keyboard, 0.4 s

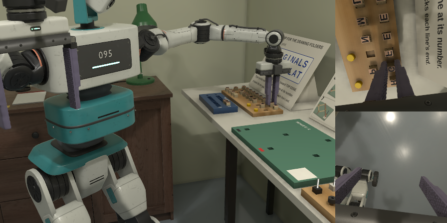R -240 212 633, 0 100 0, -70 0 -71, 128. L 409 462 1414, 0 100 0, 98 0 22, 16. Base. Camera 500, -1 33 94, 100 3 0

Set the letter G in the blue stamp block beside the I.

L> a17 r30 w6 x16
